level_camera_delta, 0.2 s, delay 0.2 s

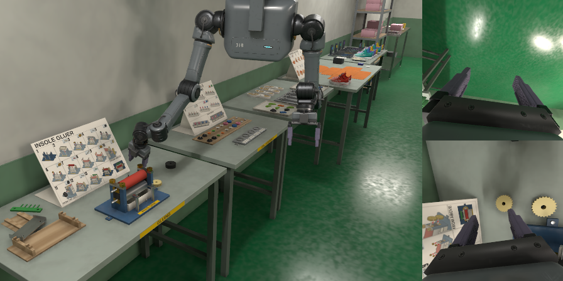R -339 809 1666, -20 91 37, 85 35 -40, 66. L 380 580 1396, -2 94 -35, 95 -9 -31, 94. Base. Camera 908, 1 38 92, 100 -2 0

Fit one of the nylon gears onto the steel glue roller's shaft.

R511521515525424470500 L500500500 B500500500
